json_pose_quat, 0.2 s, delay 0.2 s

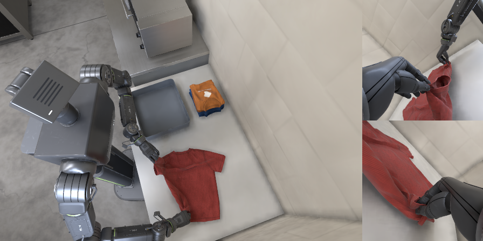R 404 -310 37, 22 11 -97, 87 42 25, 0, tips 11 34 105, 18 42 105, 1 41 106, -10 38 102, -23 40 92. L 246 -46 151, 36 -38 -85, -58 62 -53, 0, tips 14 -38 105, 19 -45 106, 2 -39 106, -10 -38 102, -23 -40 91. Base. Camera 441 -277 1208, -4 40 -92, 100 -1 -5
{"right": {"position": [0.404, -0.310, 0.037], "rotation": [0.066, 0.526, 0.841, 0.105], "gripper": 0.000, "thumb": [0.011, 0.034, 0.105], "index": [0.018, 0.042, 0.105], "middle": [0.001, 0.041, 0.106], "ring": [-0.010, 0.038, 0.102], "little": [-0.023, 0.040, 0.092]}, "left": {"position": [0.246, -0.046, 0.151], "rotation": [0.102, -0.351, 0.895, -0.254], "gripper": 0.000, "thumb": [0.014, -0.038, 0.105], "index": [0.019, -0.045, 0.106], "middle": [0.002, -0.039, 0.106], "ring": [-0.010, -0.038, 0.102], "little": [-0.023, -0.040, 0.091]}, "base": [0.000, 0.000, 0.000]}

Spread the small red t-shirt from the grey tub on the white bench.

{"right": {"position": [0.393, -0.315, 0.042], "rotation": [0.067, 0.537, 0.834, 0.105], "thumb": [0.015, 0.059, 0.093], "index": [0.016, 0.027, 0.098], "middle": [0.004, 0.032, 0.102], "ring": [-0.010, 0.039, 0.102]}, "left": {"thumb": [0.016, -0.064, 0.093], "index": [0.016, -0.028, 0.099], "middle": [0.004, -0.032, 0.102], "little": [-0.023, -0.041, 0.091]}}
